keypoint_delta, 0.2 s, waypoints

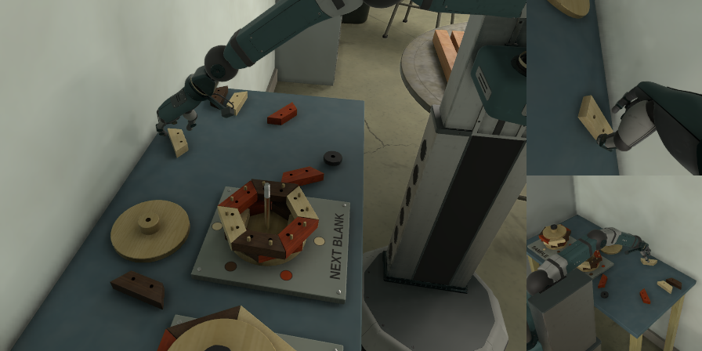R -226 581 833, -15 90 41, -93 0 -36, 31, tips 15 15 124, 15 79 125, 7 43 74. Base. Camera 631, -1 66 75, 100 1 0

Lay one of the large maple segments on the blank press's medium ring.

R500517500493500497507500503t500505500i500495500m500500500 B500500500
